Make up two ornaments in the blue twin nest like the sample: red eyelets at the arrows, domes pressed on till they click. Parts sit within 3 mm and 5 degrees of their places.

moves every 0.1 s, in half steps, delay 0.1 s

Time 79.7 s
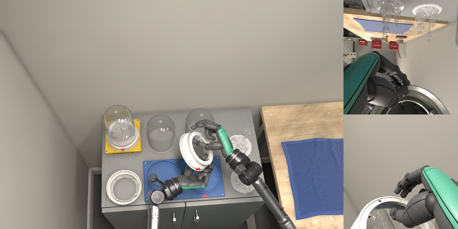C563 R522771369405522521510457590028t515525625i524567626m506568626r490540566l478539559e617806280 L534793356552457574426435515000t515460623i524450625m506449624r490457556l478459551e489807240

Rt500507500i500494500m500495500
Rt500506500i500494500m500495500
Rt500506500i500494500m500494500
Rt500505500i500494500m500495500
Rt500505500i500494500m500494500
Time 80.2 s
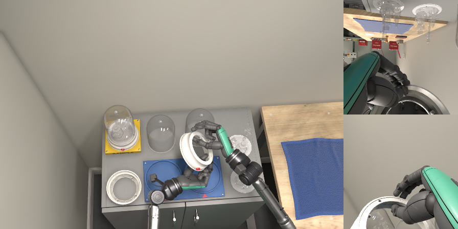C563 R522771368405522521510457590011t515534625i524560626m506561626r490540566l478539559e617806280 L534793356552457574426435515000t515460623i524450625m506449624r490457556l478459551e489807240

Rt500505500i500493500m500494500
Rt500502499i500498499m500499499
Rt502517493i498492496m499493496r500500498l501500499
Rt504532484i496485492m499486491r500500497l501500497
Rt506539478i495480490m498481489r500500497
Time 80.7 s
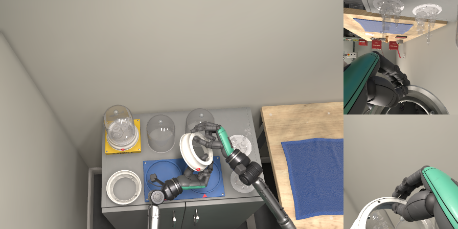C563 R522771368405522521510457590004t515538624i524555626m506557625r490540566l478539559e617806280 L534793356552457574426435515000t515460623i524450625m506449625r490457556l478459551e489807240

Rt505534481r500500497l501500497
Rt505532482r500500497
Rr500500497l500500498
Rr500500497l500500498
hold
